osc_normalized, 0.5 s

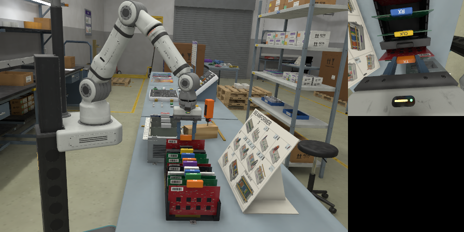R 337 -405 166, 0 0 -100, -91 42 0, 49. Base. Camera -250 -1379 549, 46 85 -26, 88 -46 5

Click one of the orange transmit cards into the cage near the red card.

[0.036, 0.139, 0.639, 0.000, 0.000, 0.000, 0.28, 0.000, 0.000, 0.000]
